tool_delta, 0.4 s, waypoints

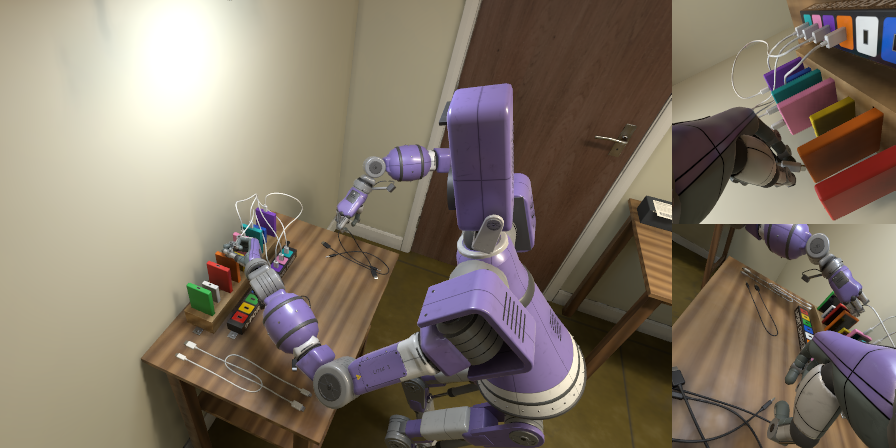R 118 929 1027, -3 100 -2, -68 -3 -74, 13, tips 17 27 106, 17 67 108, 6 44 74, -10 40 66. L -238 871 842, -91 19 37, -38 0 -92, 0, tips 15 -42 126, 24 -59 126, 7 -50 127, -10 -41 66. Base. Camera 1049, 5 66 75, 100 -8 0

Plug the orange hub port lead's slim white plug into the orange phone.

R500500500500500500499t500500500i500500500m500500499r500500500 L497502482500500500520t500517499i501488500m500486498r500500500 B500500500
